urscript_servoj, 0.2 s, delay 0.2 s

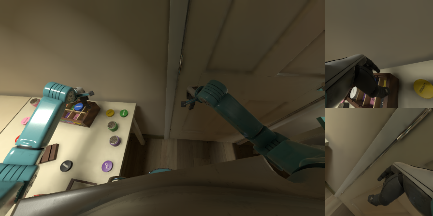R joints 23 33 -33 126 11 -93 48, 445 -199 143, 1 0 -100, 99 -10 1, 33, tips 16 14 124, 15 79 125, 6 44 74. L joints 31 33 -22 93 15 -76 42, 558 336 105, 0 0 -100, -93 -36 0, 34, tips 15 -13 124, 15 -81 125, 6 -44 73. Torso joints 328. Base. Head -9 57. Camera 130 -11 620, 53 -8 -84, -16 -99 0
servoj([0.3994, 0.5702, -0.5720, 2.2011, 0.1912, -1.6150, 0.8363]) # right
rq_move(168) # right
set_thumb([0.016, 0.014, 0.124]) # right
set_index([0.015, 0.079, 0.125]) # right
set_middle([0.006, 0.044, 0.074]) # right
servoj([0.5390, 0.5702, -0.3848, 1.6317, 0.2536, -1.3338, 0.7294]) # left
rq_move(164) # left
set_thumb([0.015, -0.013, 0.124]) # left
set_index([0.015, -0.081, 0.125]) # left
set_middle([0.006, -0.044, 0.073]) # left
set_torso([0.328])
set_base([0.000, 0.000, 0.0000])
set_head([-0.1574, 0.9992])

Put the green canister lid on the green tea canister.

servoj([0.3989, 0.5703, -0.5720, 2.2007, 0.1911, -1.6141, 0.8363]) # right
servoj([0.5179, 0.5326, -0.4833, 1.7566, 0.3102, -1.3150, 0.5974]) # left
set_index([0.015, -0.080, 0.125]) # left
set_middle([0.006, -0.044, 0.074]) # left
